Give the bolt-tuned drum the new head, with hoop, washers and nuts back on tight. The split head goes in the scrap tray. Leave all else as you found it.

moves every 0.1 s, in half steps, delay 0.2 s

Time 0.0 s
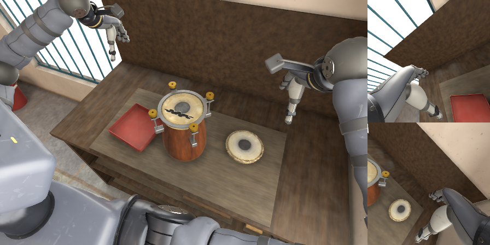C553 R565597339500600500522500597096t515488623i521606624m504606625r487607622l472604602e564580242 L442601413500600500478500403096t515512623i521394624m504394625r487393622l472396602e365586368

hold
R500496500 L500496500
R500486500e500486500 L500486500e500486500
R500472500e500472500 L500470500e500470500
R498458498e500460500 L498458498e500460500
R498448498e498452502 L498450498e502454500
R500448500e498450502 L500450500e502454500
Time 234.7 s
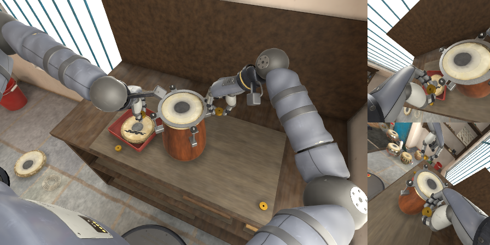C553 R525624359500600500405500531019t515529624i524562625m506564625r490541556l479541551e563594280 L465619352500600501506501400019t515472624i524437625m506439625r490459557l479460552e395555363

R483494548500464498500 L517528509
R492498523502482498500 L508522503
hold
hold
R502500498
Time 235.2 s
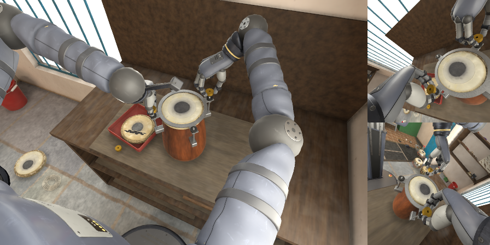C553 R519619373500600500400500492019t515529624i524562625m506564625r490543556l478542551e542583302 L472619356500600500508500400019t515472624i524437625m506439625r490458556l478459551e402553362

hold
hold
R498502502 L496500501
hold
R500500500
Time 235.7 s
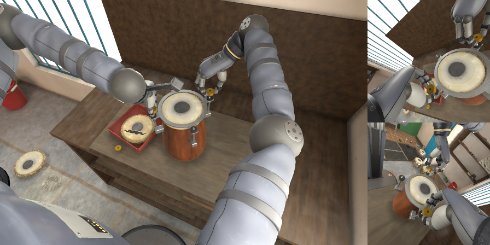C553 R520619373500600500400500492019t515529624i524562625m506564625r490543556l478542551e542583302 L472619356500600500508500400019t515472624i524437625m506439625r490458556l478459551e402553362

hold
L500500500
hold
R500504498 L500508500
R503512494 L500516498
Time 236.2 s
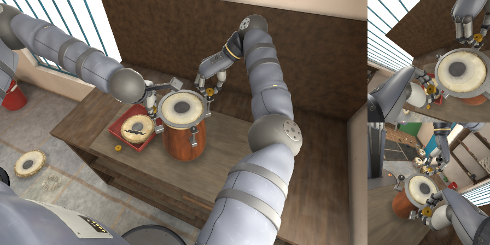C553 R520620374500600500400500492019t515529624i524562625m506564625r490543556l478542551e542583303 L472619356500600500508500400019t515472624i524437625m506439625r490458556l478459551e402553362

R503516494498500500500 L500518498500498502500
R500512498 L500512500
R498508500500502500500 L500506500500502500500
R500502500500506498500 L500502500500506498500t503483495i498509497m500508497r500499500l500499500
R500500500500512500500 L500502500500512500500
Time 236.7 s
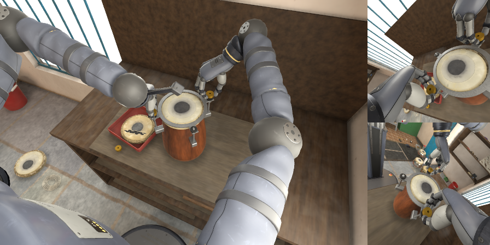C553 R520622373500600500400500492019t515529624i524562625m506564625r490543556l478542551e542585302 L472623356500600500508500400019t514472624i524437625m506439625r490458556l478459551e403555362

R500500500500520500500 L500502500500520500500
R500500500500536500500 L502502500500536500500
R500500500500554500500 L502502500500554500500e449498500
R502500500500574500500 L502502500498576500500
R502500500500592500500e563522433 L502502500498594500500e404508495
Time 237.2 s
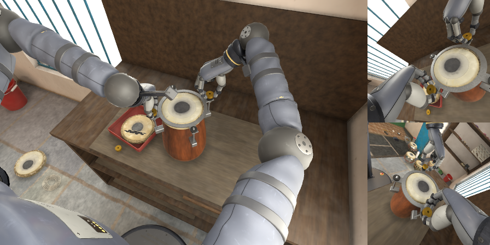C553 R520622373501600499401501514019t515529624i524562625m506564625r490543556l478542551e547588298 L472623356500600500487500401019t516472624i524437625m506440625r490457556l478458551e398555363

R502500500500602500500 L502502498500602500500
R500502500502602500500 L500502498500602500500e415512485
R500502500502594500500t502515496i499493498m500491496e524514465 L500502498500594498500e434498484
R502500498502582502500 L500502498500584498500
R502500500500576502500 L500502498498576500500
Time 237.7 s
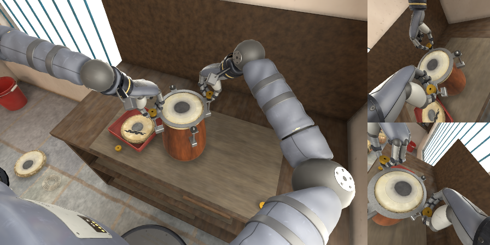C553 R520623373501600500444501583019t515529624i524562625m506564625r490543556l478542551e561592283 L472623356499600500417499444019t516472624i524437625m506440625r490457556l478458551e376557361

R502500500498572500500 L500502498498572500500
R500500500498572500500 L500502498498570500500t500483495m501506497
R500500498500572500500 L500502498500572500500e504556511
R500500498500578500500 L500502498500580500500e516586517
R500502500500588500500 L498502498500588500500
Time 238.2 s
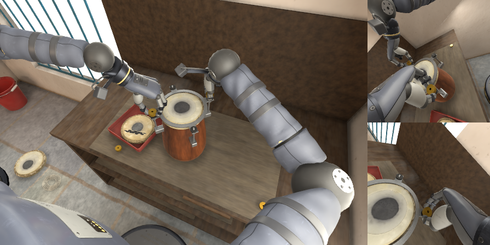C553 R520622373500600500509500600019t515530624i524562625m506564625r490543556l478542551e561594283 L472623356500600500400500508019t516472624i524437625m506439625r490457556l478458551e370558359

R500502500498598500500 L498502498500598500500
R500500498498602500500e437492565 L498502498500604500500
R500502500498596500500 L498502498500598500500
R500502498500584500500e448476549 L498502498500586502500e577508510
R500500498500558500500e467466533 L498502498500560502500
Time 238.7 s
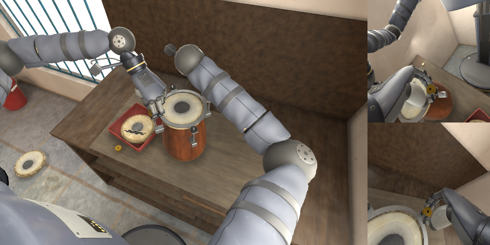C553 R520623374499600500580501559019t516530624i524562625m506564625r490543556l478542551e550593294 L472623356501600500440500580019t515472624i524437625m507439625r490457556l478458551e381574364

R500500498498526498500
hold
R498500498500500500500
hold
hold
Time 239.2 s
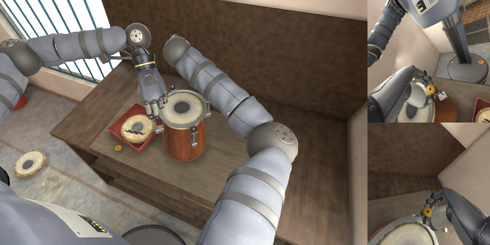C553 R520623374500600500596500528019t516529624i524562625m506564625r490543556l478542551e542588302 L472623355501600499471501596019t515472624i524437625m507439625r490457556l478458551e392575365

R500498498 L498498500
R500496498e504486501 L498496500
R500494498 L498496500
hold
hold
R500494498500496500500t500510497i499495498m500493497 L498496500502498500500t501488497i499507498m499505498
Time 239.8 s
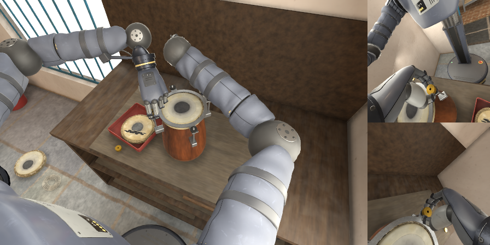C553 R520622374500600500596500528019t516529624i524562625m506564625r490543556l478542551e543587302 L472623356500600499471501596019t515472624i524437625m507439625r490457556l478458551e392575365

R500496498500492500500t500503499i500498499m500498499e509486497 L498496500502494500500t500497499i500502499m500502499
R498496498500486500500t500499500i500501500m500501500e515480492 L498496500500486500500t500501500i500499500m500499500
R498496498500478500500t500498500i500502500m500503500 L498498498500478500500t500502500i500498500m501498500
R498496498500462500500i500502500 L498498498500462500500t500502500
R500498498500444500500e544494466 L498500500500444500500i500499500
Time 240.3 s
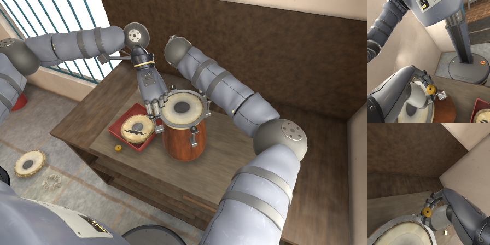C553 R520622373500600500594500535022t517528624i524564625m506565625r490543556l478542551e544585301 L472622356500600500464500593022t514473624i524435625m507437625r490457556l478458551e391575365

R500502500500424502500 L498502500500424500500
R500502500500408502500m500499500 L500502500500408500500t501500500e427476485
R500502498500406500500 L500502500500406500500t501499500m499501499
R500500498502410500500i500501500 L500500500500412498500e446460484
R500498500502418502500 L500498500500418498500
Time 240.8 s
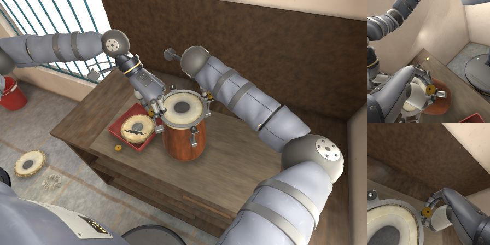C553 R520623373500600499554501584025t516526624i525565625m507567625r490543556l478542551e556584292 L472623356499600500415500553025t515474624i524434625m507434626r490457556l478458551e377572363

R500500500502424502500i500502500r500499501l500500501 L498500500500424500500
R500504500500426502500 L498502498500426500500e497458491
R502500502500426502500r500500501 L500500500500426500500
R500500500500426500500 L500500500500424500500
R500500500502424500500 L500500500500422500500
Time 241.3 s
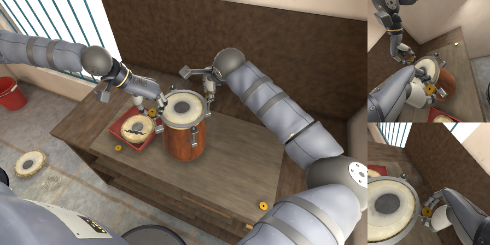C553 R520623373500600499484501599026t516526624i525567625m506566625r490542557l478542551e564585281 L472623355500600500401500485025t515474624i524434625m507434625r490457556l478458551e369562359

R498500500500416500500t499500500m500501500r500499502l501498502 L500498500500416500500m501502500e551488512
R500500500500410500500 L502500502500410500500
R500500502502404500500l501499502 L502500502500404500500e587484513
R500502500500400500500i499500500r500500502l500500502 L500500500500400500500
R498498500500408500500r500500502l500499502 L500500498500408500500
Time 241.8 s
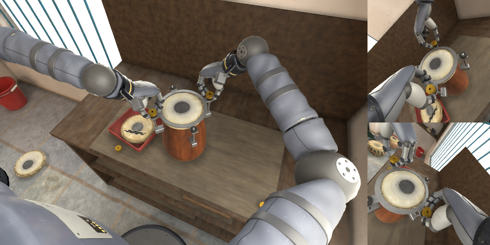C553 R520622373500600499421501561026t516526624i525567625m507567625r490542559l479540553e561588285 L472623356500600500439500421024t515474624i524434625m508435625r490457556l478458551e379558362

R498498500502424500500l500498503 L500500498500424500500m499502500e581498500
R500500500502454500500r500500502l501499502e462476535 L500500498500454502500
R500500500500482498500 L500500498500482502500t500499500
R500498498r500500502l500501501 L498500498
Rr500500502l500500502 Lm500501499
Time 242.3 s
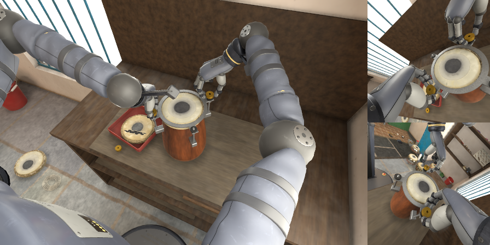C553 R520623374499600500400499502027t515526624i524567625m507567625r490541561l479539557e547584299 L472623356500600500498500400024t515474624i524434625m507436626r490457556l478458551e400556363

R500500498500500500500
R500500500
Rr500499501 L500500498m500502499
hold
L500500498
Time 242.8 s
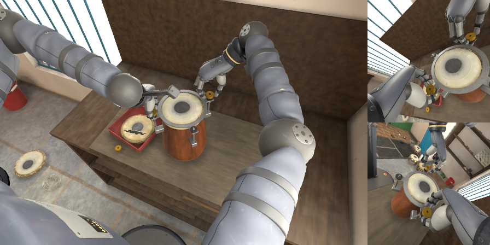C553 R520622373500600500400500501027t515526624i524567625m507567625r490541564l479539558e546583300 L472623356500600500499500400024t515474624i524434625m507435625r490457556l478458551e400556363

Lm500502499
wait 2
R500500500500504500500t500504500i500496500m500496500r500500502l500500501 L500500498500502500500t500495500i499504500m499501500r500503510l501503509
R500500500500508500500 L500500498500506500500m499500500
R500500498500514500500t500499500i500496500m500496500 L500498498500514500500t500501500i500504500
R500500498500522500500i500501500m500496500 L500498498500522500500t500497499i500501499m500503499l500500502
R500500498500538500500t500505499i500499500m500499500 L500500500500538500500t501490497i499504498m500506498r500499498l500500498
R500500500500554500500t501512497i499495498m500496498r500500497l501500498 L500500500500556500500t501483495i499507498m500508497r500500497l501500497e441498499
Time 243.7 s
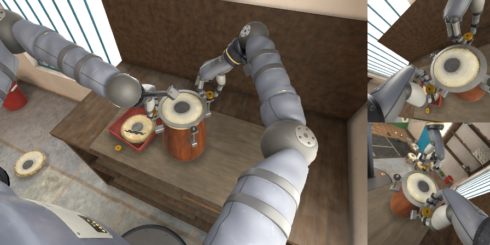C553 R520622374500600500400500507023t515527624i524564625m507564625r490541566l478539559e548584298 L472623355500600500493500400022t515472625i524436626m506434625r490460566l479461559e399557363

R502500498500576500500t502518496i499492498m499494497 L498500498500576500500t501483495i499507498m500508497r500500497
R500500498500592500500t502514497i499494498l501500497 L498498500500592500500r500500497l501499497
R498498498500598500500t502512498r500500497l501500497 L498500500500596498500r500500497e409512486
R498498500500594500500t503514496i499492498m500493497 L500500500500594498500r500500497l500500498
R498500500502586502500t503516496m500492497r499500497l500500498 L500498500500586500500r500500497l500500498e446492486
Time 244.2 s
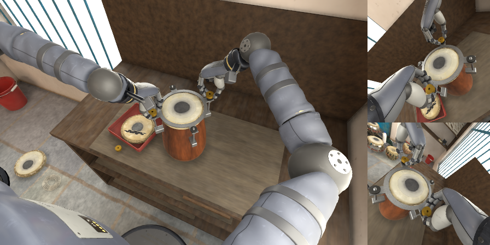C553 R520623374501600499420501560020t514529624i524564625m506563625r490541564l479539557e560587286 L472623355499600500440499420019t516471624i524437625m506436625r490460562l479461556e382558362

R498500500502578500500t504516495r499500497l500500498 L500500500500578500500
R498500500500572500500l500500498 L502500500500572498500t500484495r500499497l500499498
R498500500500570500500r500501497l500501498 L500498500498570498500
R498500500500570500500 L502498500500570498500
R498500502500574500500 L502500500500574500500r499499499l500499499e512560512
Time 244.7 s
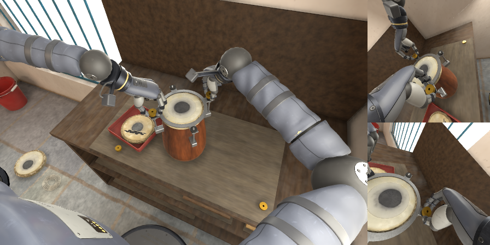C553 R520623373500600500483500599019t514529624i524564625m506563625r490540559l479539554e565583280 L472623355499600500401499483019t516471624i524437625m506436625r490460558l479460553e370558359

R498500502498584500500r500501498l500501499 L502500500500584500500e526584518
R498500502498596500500 L500500500500596500500
R498500502498602500500 L500500500500602500500t499483495r500499499l500499499
R498500500498602498500 L502500498500602500500
R498500502498590498500t505516496r500501499l500501499 L502500498500592500500
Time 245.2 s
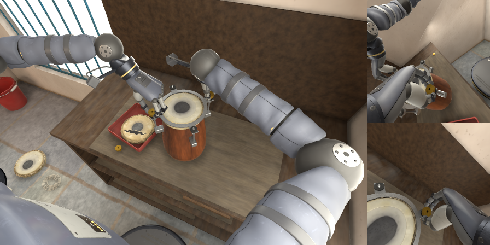C553 R520623373499600500553500585019t514529624i524563625m506563625r490542557l478541552e558581289 L472623356500600500415500552019t516471624i524437625m507436625r490458557l478459552e375572362

R498500502498574498500e444484548 L502498498500576500500
R498498500498546500500e470478526 L503498496500546502500e546498503
hold
hold
hold
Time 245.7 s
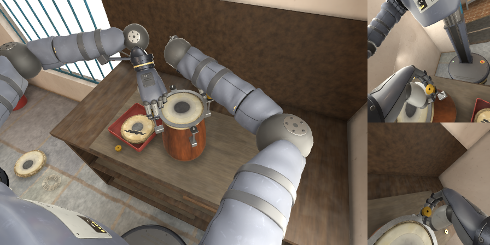C553 R520623373500600501596500529019t514529624i524564625m506563625r490543556l478542551e545580301 L472623356501600499470501595019t516471624i524437625m507436625r490458556l478458551e391577365

R500500502498498500500t503512497i499494498m500495498 Lt499487497i499504499m500505498
R500500502498494500500t501504499i500498499m500498499e505486497 L502500498502496500500t499496499i500501500m500502500
R500498502500486500500t500499500i500501500m500501500e511474494 L502500498502486500500t500501500i500499500m500499500
R500498502500476500500t500498500i500502500m500502500 L500498498500476502500t500502500i500498500m500498500
R500500500498460500500t500498500i500502500m500503500 L500500498500462502500
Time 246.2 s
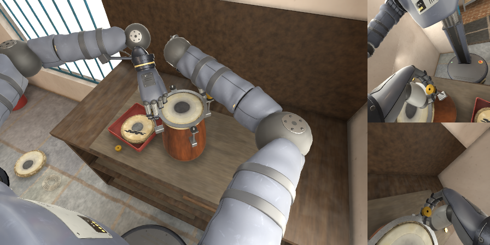C553 R520623373500600500595500530020t514529624i524564625m506563625r490543556l478542551e545579301 L472623355501600500470500595020t516472624i524437625m507436625r490458556l478458551e392576365

R500502500498444500500 L500500500500446502500e450494494
R500500498498424500500t500499500i500501500 L498500500500424500500
R500498498500410500500 L498498500502408500500e425480487
R500498498500406500500r500500501l500500501e556516440 L498498498502406500500
R502500498500408502500 L500498498500410498500e446456484
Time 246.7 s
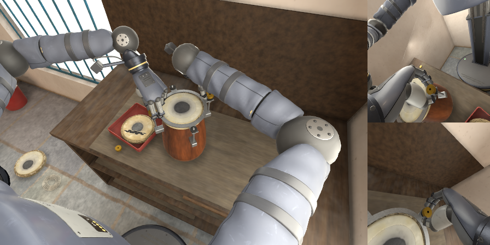C553 R520623374500600499574500567026t514526624i524567625m506566625r490543556l478542551e553577294 L472623356500600500433500574025t516474624i524435625m507434625r490458556l478458551e381575364

R502502498500416502500r500499502 L502500500498416498500
R502498500502422502500l501499502 L502498500498422500500
R502500500502426500500t500501500r500499502l500499501 L500500500500426500500e495458493
R502500500500426500500 L500498500500426500500t500499500
R500500500500426500500r500499504l500500502 L500498500500424500500
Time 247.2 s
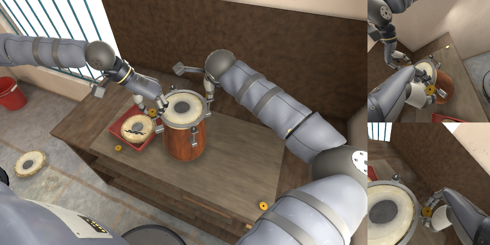C553 R520623373500600499503501600026t514526624i524567625m506567625r490542557l478542552e564580282 L472623355500600500400500504025t516474624i524435625m507434625r490458556l478458551e369566360

R502500500500424500500t501500500m500501500r500499504 L500500500500422500500e533486507
R500500500500418500500r500499504l501498503 L502500500500416500500
R500500500500412500500r500500503l501498503 L502500502500412500500
R500500500500406500500r500500502 L500500500500406500500
R500500502500402500500r500500502l501499502 L500500500500402500500e600486509
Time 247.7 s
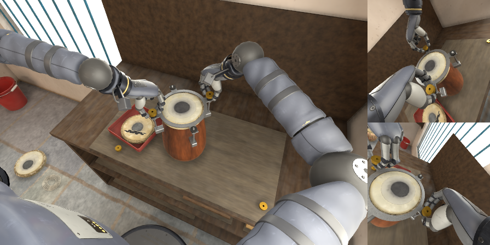C553 R520623373500600499438501579026t515526624i524567625m506567625r490540562l478540555e563583282 L472623355499600500421500438024t516473624i524435625m507433625r490458556l478458551e376559361

R498500500500410500500r500500502l500500502 L500500500500410500500
R498500500502424500500l500500502 L500500500500424500500
R498500500502452500500 L500500498500452500500
R498498500l500500501
hold
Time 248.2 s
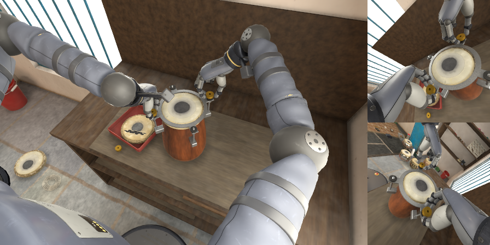C553 R520623373500600500401500510026t515526624i524567625m506568625r490540566l479539558e549583297 L472623356500600500490500400024t515474624i524435625m507434625r490458556l478458551e397558363

hold
hold
hold
R502500498
hold
R502500498 Li500501499
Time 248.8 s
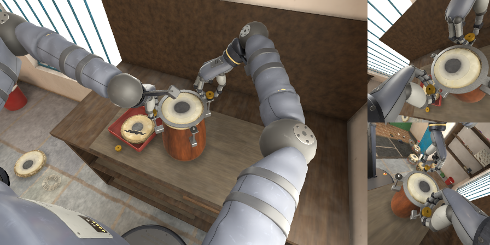C553 R520623373500600500400500502027t515526624i524567625m506568625r490540566l478539559e547583299 L472623355500600500498500400024t515474624i524435625m507434625r490458556l478458551e400558363

hold
hold
R500500498500502500500t500503500i500497500m500497500 L498500500500502500500t500496500i500498501m499500500r500502510l501503509
R500498498500506500500t500505500i500495500m500495500e509494495 L498498500500506500500t500495500i500497501
R500498500500514500500t500505500i500495500m500498500 L500498498500514500500t499497500
R502500500500524500500t500502500i500495500m500501500 L500500500500522500500t500495498i499501499m500503499r500500502l500500501
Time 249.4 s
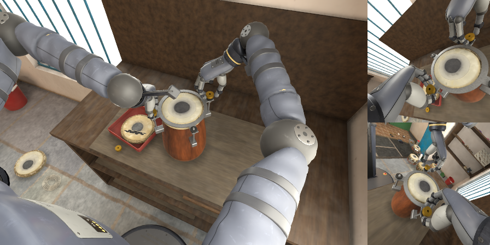C553 R520623373500600500400500503026t515526624i524566625m506567625r490540566l478539559e547583299 L472623355500600500497500400024t516473624i524434624m507434625r490458558l478459552e400558363

R502500500500538500500t500505498i499497499m500496498 L500500500500538500500t500491497i499504499m500505498r500500497l500500497
R502500500500556500500t501511497i498495498m500492497r500500497l501501498 L500500502500556500500t500493498i499503500m500504499l501500497e442496497
R502500500500578500500t502513497i498494498m500491497 L500500500500576500500r500500497
R502500500500592500500t502513496i499493498l501501497e556494440 L500500500500592500500t500492498i500503500r500500497l501499498
R502500500500596500500t501514496i499492498m500491497r500500497 L500500500500596500500t500490498i500504499m500504499l500500498
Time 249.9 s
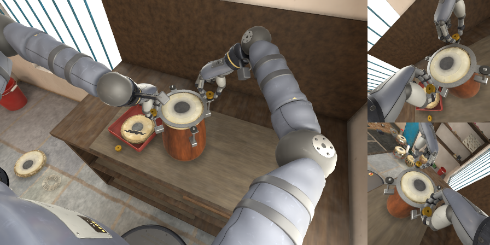C553 R520623373500600500405500531020t515530624i524564626m506566625r490540565l479539559e555584292 L472623355500600500469500405021t516470624i523434625m506435625r490460563l479461557e391558363

R502500500502592500500t501515495i498491497l500500498 L500500500500592498500t500489497m500505498r500500497l500500498
R502500500502584500500m499490496r500500497l500500498 L502500500500584498500t500488497i499505499m500506498r500499497l500500498e450494484
R502500500500578500500r500500497l500500498e507490491 L502500500500578500500t500486495i499506498m500507497l500499498
R504500501500576500500 L502500500500574500500i499507498r500499498l500499498
R504500501500574500500m500491497r499501497l500501498 L502500500498572500500t499488497i499505499m501506498r500499498l500499498
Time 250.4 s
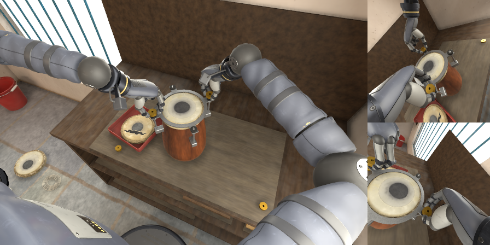C553 R520623373500600500457500590019t516530624i524563625m506566625r491540561l479540555e565581280 L472623355500600500410500457020t516469624i524434625m506435625r490460559l479460554e372560360

R504500501500572500500 L504498499500572500500t499490497i499504499m501505499e503534507
R504500501500574500500 L504498499500574500500t499491498m500504499l500499499e512562512
R504500501500584500500r500501499l500501498e470488540 L502500498500584500500r499499499e526580516
R504500501500596500500 L502500498500596500500t499488497m500505498
R504500499500602500500 L502500498500602500500t500486496i500505499m500506498
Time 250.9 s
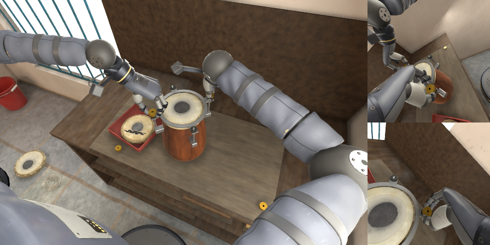C553 R520623373500600500523500597019t516530624i524563625m506565625r490541557l478541552e563580284 L472623356500600500402500522020t516470624i523435625m506435625r490458557l478459551e371566360

R504500499500600500500t499516495m500493497r500501499e436496563 L502500498500602500500t500485495i499506498
R504500499500590500500 L503500496500592500500
R505500497498574500500e447496542 L503500496500576500500t499484495i499507498m500508497
R503500496498544500500 L503498496500546502500
L501498496502518502500
